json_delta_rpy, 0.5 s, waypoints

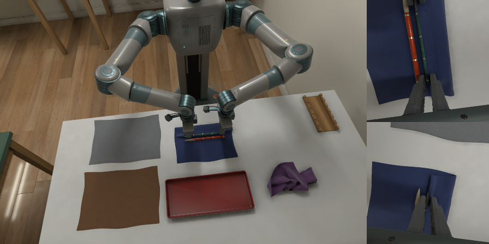R 589 -108 890, 0 0 -100, -100 2 0, 12. L 593 65 890, 0 0 -100, -100 2 0, 13. Base. Camera 1136 -133 1934, -51 1 -86, 11 99 -6

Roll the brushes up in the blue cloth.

{"right": {"position": {"x": 43.9, "y": -0.1, "z": 4.7}, "rotation": {"roll": 0.0, "pitch": -0.1, "yaw": 0.0}}, "left": {"position": {"x": 43.8, "y": 0.2, "z": 4.5}}, "base": {"forward": 0.0, "left": -0.1, "turn_left": 0.0}}
